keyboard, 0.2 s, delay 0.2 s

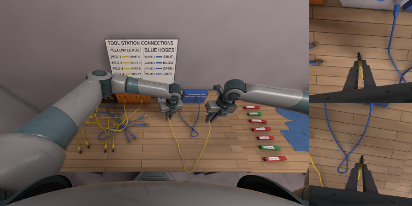R 326 575 311, 0 100 0, 100 0 0, 12. L 95 645 367, 0 100 1, 98 0 21, 12. Base. Head 0 52. Camera 701, 0 79 61, 100 0 0

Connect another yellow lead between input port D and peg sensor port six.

R> a34 r32 w7 x12 L> a34 r43 w3 e1 x12
